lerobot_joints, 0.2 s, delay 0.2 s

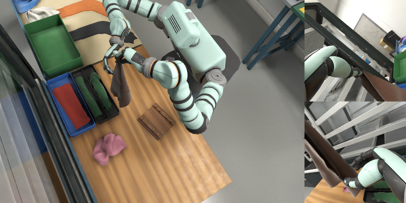R joints 113 73 -58 123 74 -44 142, 549 7 1068, 3 95 -30, 100 -3 0, 29, tips 13 19 104, 18 60 105, 4 61 105. L joints 127 61 -29 78 125 -87 27, 568 95 1271, 38 -49 -79, -39 68 -62, 0, tips 13 -38 105, 18 -42 105, 3 -36 103. Torso joints 72. Base. Camera 741 506 1938, -27 -31 -91, -87 49 8
{"right_j1.pos": 112.5, "right_j2.pos": 72.9, "right_j3.pos": -58.5, "right_j4.pos": 122.9, "right_j5.pos": 73.5, "right_j6.pos": -44.1, "right_j7.pos": 141.6, "right_grip.pos": 36, "right_thumb_x.pos": 12.9, "right_thumb_y.pos": 19.5, "right_thumb_z.pos": 104.3, "right_index_x.pos": 17.8, "right_index_y.pos": 60.2, "right_index_z.pos": 104.9, "right_middle_x.pos": 3.6, "right_middle_y.pos": 61.5, "right_middle_z.pos": 105.0, "left_j1.pos": 126.7, "left_j2.pos": 60.6, "left_j3.pos": -29.2, "left_j4.pos": 77.7, "left_j5.pos": 125.2, "left_j6.pos": -87.3, "left_j7.pos": 26.5, "left_grip.pos": 0, "left_thumb_x.pos": 12.7, "left_thumb_y.pos": -37.7, "left_thumb_z.pos": 104.7, "left_index_x.pos": 18.3, "left_index_y.pos": -42.0, "left_index_z.pos": 105.4, "left_middle_x.pos": 3.2, "left_middle_y.pos": -35.6, "left_middle_z.pos": 103.0, "t1.pos": 72.4, "forward.pos": 0.0, "left.pos": 0.0, "turn_left.pos": 0.0}

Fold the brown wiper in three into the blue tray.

{"right_j1.pos": 114.7, "right_j2.pos": 70.2, "right_j3.pos": -58.4, "right_j4.pos": 126.9, "right_j5.pos": 68.2, "right_j6.pos": -56.7, "right_j7.pos": 157.2, "right_grip.pos": 33, "right_thumb_x.pos": 13.0, "right_thumb_y.pos": 19.8, "right_thumb_z.pos": 104.6, "right_index_x.pos": 17.8, "right_index_y.pos": 60.1, "right_index_z.pos": 105.8, "right_middle_x.pos": 3.2, "right_middle_y.pos": 60.2, "right_middle_z.pos": 105.3, "left_j1.pos": 126.7, "left_j2.pos": 60.6, "left_j3.pos": -29.2, "left_j4.pos": 77.7, "left_j5.pos": 125.2, "left_j6.pos": -87.3, "left_j7.pos": 26.5, "left_grip.pos": 0, "left_thumb_x.pos": 15.8, "left_thumb_y.pos": -60.1, "left_thumb_z.pos": 94.0, "left_index_x.pos": 15.6, "left_index_y.pos": -24.7, "left_index_z.pos": 96.7, "left_middle_x.pos": 4.1, "left_middle_y.pos": -31.5, "left_middle_z.pos": 100.7, "t1.pos": 72.5, "forward.pos": 0.0, "left.pos": 0.0, "turn_left.pos": 0.0}
